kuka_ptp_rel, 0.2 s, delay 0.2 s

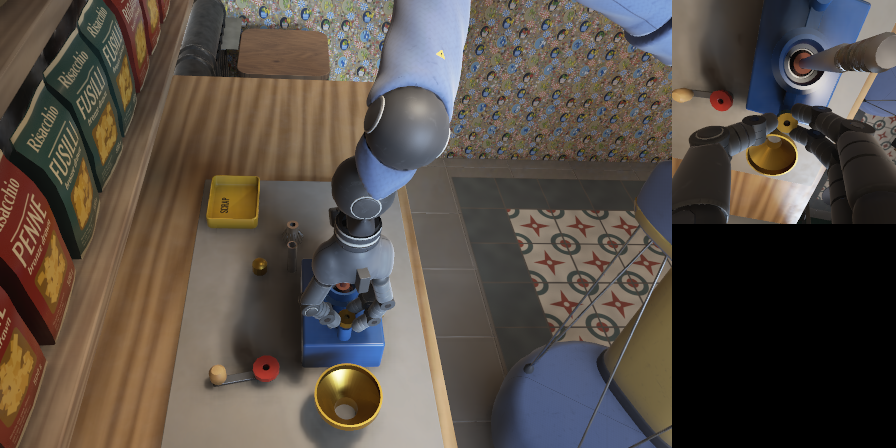R joints 117 22 -121 95 -67 23 -13, 817 -89 137, 0 0 -100, -99 10 0, 14, tips 0 -19 174, 15 18 176, -15 18 177. Torso joints 592. Camera 1049 344 843, -29 -63 -72, -93 36 7

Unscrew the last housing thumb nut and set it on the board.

PTP_REL {A1 0.52, A2 -0.26, A3 -0.58, A4 -0.01, A5 0.44, A6 0.62, A7 -6.44}
GRIP(0.0)
